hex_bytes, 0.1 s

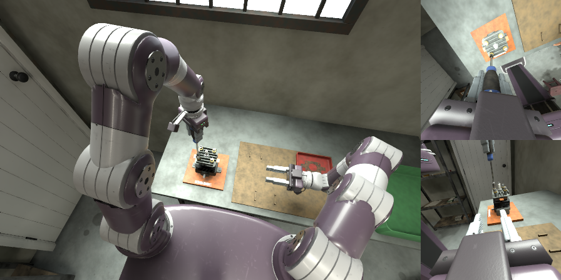R 237 738 320, -98 8 21, 21 -1 98, 40. L -56 585 407, 0 100 -2, 68 -1 -74, 31. Base. Camera 1718, 0 84 55, 100 0 0

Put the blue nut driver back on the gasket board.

80080080080080080092C800800800800800800FFF800800800
